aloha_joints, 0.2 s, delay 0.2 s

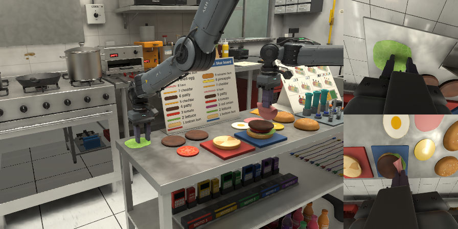R joints -18 7 -21 115 -9 -95 22, 291 -127 935, 0 0 -100, 16 -99 0, 4. L joints 22 7 5 47 -14 -69 6, 522 331 814, 1 0 -100, 1 -100 0, 34. Torso joints 630. Base. Camera -453 735 1246, 83 -46 -30, -50 -87 -3
[0.389, 0.129, 0.091, 0.826, -0.237, -1.210, 0.102, 0.36, -0.321, 0.120, -0.374, 2.000, -0.155, -1.660, 0.390, 0.04, 0.630, 0.000, 0.000, 0.000]

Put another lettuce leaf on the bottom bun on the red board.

[0.390, 0.128, 0.088, 0.818, -0.235, -1.207, 0.102, 0.25, -0.253, 0.159, -0.563, 1.899, -0.119, -1.604, 0.546, 0.05, 0.630, 0.000, 0.000, 0.000]
